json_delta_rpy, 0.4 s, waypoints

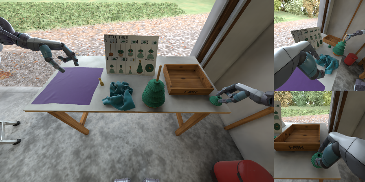R 554 -522 76, 15 48 -86, 96 -27 1, 14, tips 21 34 153, 23 80 155, 9 55 79. L 628 355 259, -42 -48 -77, -75 66 1, 31, tips 21 -22 153, 22 -94 155, 9 -54 93. Base. Head 0 52. Camera 218 0 565, 62 0 -78, 0 -100 0

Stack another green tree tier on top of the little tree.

{"right": {"position": {"x": 15.0, "y": 114.4, "z": 100.3}, "rotation": {"roll": 0.2, "pitch": 0.3, "yaw": 15.3}, "grip": 0.00, "thumb": {"thumb_x": 2.0, "thumb_y": 10.0, "thumb_z": -2.0}, "index": {"index_x": 1.8, "index_y": -10.6, "index_z": -3.1}, "middle": {"middle_x": 0.0, "middle_y": 1.0, "middle_z": 0.0}}, "left": {"position": {"x": 0.1, "y": -0.1, "z": 0.0}, "thumb": {"thumb_x": 0.2, "thumb_y": 0.6, "thumb_z": 0.0}, "index": {"index_x": -0.2, "index_y": 0.1, "index_z": -0.1}, "middle": {"middle_x": 0.0, "middle_y": -0.1, "middle_z": 0.2}}}
